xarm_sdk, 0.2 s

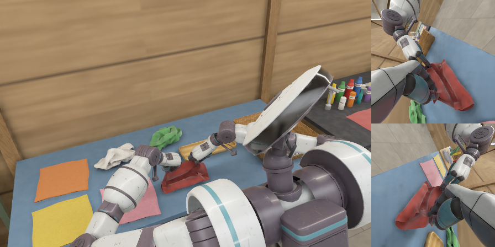R 728 -44 907, 49 0 -87, -1 100 -1, 0, tips 21 49 153, 31 62 155, 6 61 153. L 722 111 917, 50 0 -87, -3 100 -2, 0, tips 24 -51 154, 29 -69 154, 8 -62 154. Base. Camera -342 420 1898, 78 -30 -55, -38 -92 -4
right.set_servo_cartesian([727.8, -43.9, 906.8, -179.4, 29.5, -179.3])
right.set_gripper_position(0)
right.move_thumb(20.9, 49.3, 152.9)
right.move_index(31.0, 62.3, 154.9)
right.move_middle(6.0, 61.0, 153.1)
left.set_servo_cartesian([722.0, 111.5, 917.3, -178.5, 29.9, -177.3])
left.set_gripper_position(0)
left.move_thumb(23.7, -50.9, 153.6)
left.move_index(28.7, -69.3, 154.4)
left.move_middle(8.3, -62.0, 154.2)
base.move(0.0, 0.0, 0.0)

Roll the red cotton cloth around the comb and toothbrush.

right.set_servo_cartesian([711.1, -43.9, 905.4, -179.1, 33.0, -178.7])
right.move_thumb(25.8, 81.6, 137.5)
right.move_index(27.8, 37.9, 143.2)
right.move_middle(6.7, 52.7, 148.7)
left.set_servo_cartesian([703.9, 111.4, 914.9, -178.2, 33.4, -177.1])
left.move_thumb(26.2, -85.6, 137.0)
left.move_index(28.8, -48.7, 145.5)
left.move_middle(7.3, -50.5, 148.2)
